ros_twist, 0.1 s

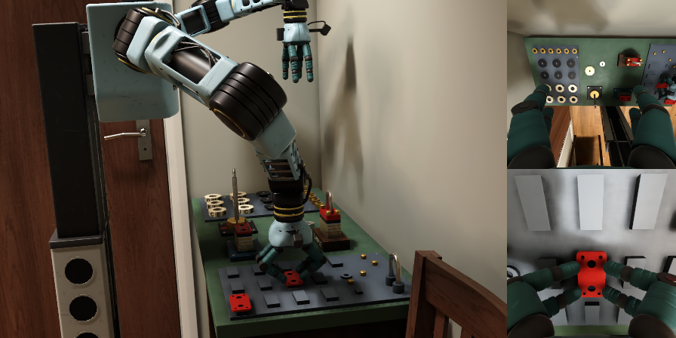R 323 -215 811, 0 0 -100, -100 0 0, 25, tips 19 -20 109, 19 21 109, -19 21 109, -19 -20 109. L 441 215 1193, 0 0 -100, 0 -100 0, 112, tips 19 66 131, 19 -66 131, -19 -66 131, -19 66 131. Base. Camera 99 -1387 1305, 13 97 -21, 99 -14 -5

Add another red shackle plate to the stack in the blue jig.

right_twist: {linear: {x: 0.002, y: 0.016, z: 0.023}, angular: {x: 0.00, y: 0.00, z: 0.00}}
right_gripper: {position: 0.009}
right_thumb: {thumb_x: 0.000, thumb_y: 0.000, thumb_z: 0.000}
right_index: {index_x: 0.000, index_y: 0.000, index_z: 0.000}
right_middle: {middle_x: 0.000, middle_y: 0.000, middle_z: 0.000}
right_ring: {ring_x: 0.000, ring_y: 0.000, ring_z: 0.000}
left_twist: {linear: {x: 0.000, y: 0.000, z: 0.000}, angular: {x: 0.00, y: 0.00, z: 0.00}}
left_gripper: {position: 0.112}
left_thumb: {thumb_x: 0.000, thumb_y: 0.000, thumb_z: 0.000}
left_index: {index_x: 0.000, index_y: 0.000, index_z: 0.000}
left_middle: {middle_x: 0.000, middle_y: 0.000, middle_z: 0.000}
left_ring: {ring_x: 0.000, ring_y: 0.000, ring_z: 0.000}
cmd_vel: {linear: {x: 0.000, y: 0.000}, angular: {z: 0.00}}
